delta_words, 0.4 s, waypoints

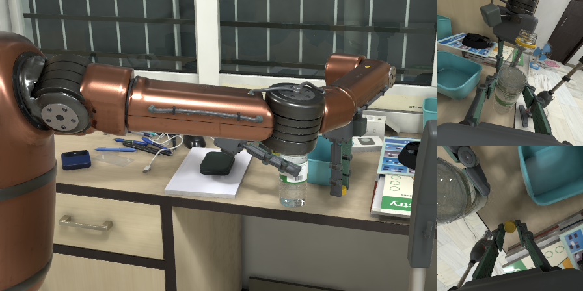R 260 663 1398, 0 100 0, 54 0 84, 30. L 155 610 1406, 88 39 -26, -28 0 -96, 60. Camera 713, -1 37 93, 100 3 0

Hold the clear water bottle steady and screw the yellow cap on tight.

R left 20 up 121 away 2 ccw 27 close 9 L up 1 close 6
